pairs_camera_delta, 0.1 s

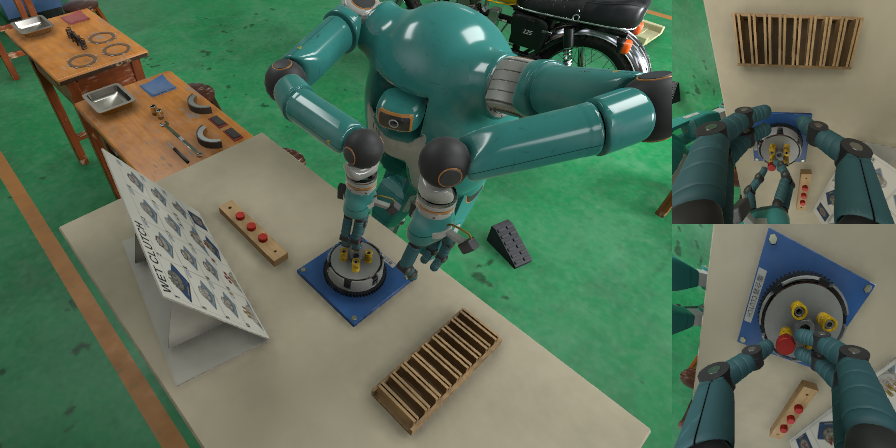R 46 26 999, -2 69 73, -38 67 -64, 23, tips 0 -20 145, 12 20 146, -12 19 147. L 152 76 819, 0 69 72, -76 47 -45, 27, tips 0 23 145, 12 -22 146, -12 -22 146. Base. Camera 848, 1 -69 -72

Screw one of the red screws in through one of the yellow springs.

R: position x=+0 y=-1 z=-1 rotation rx=+0.3 ry=-20.7 rz=-21.7 grip=+1 thumb thumb_x=+0 thumb_y=+0 thumb_z=+0 index index_x=+0 index_y=+1 index_z=+0 middle middle_x=+0 middle_y=+0 middle_z=-1 | L: position x=+0 y=+0 z=+0 grip=+1 thumb thumb_x=+0 thumb_y=+1 thumb_z=+0 index index_x=+0 index_y=-1 index_z=+0 middle middle_x=+0 middle_y=+0 middle_z=+0 | base forward=+0 left=+0 turn_left=+0.0
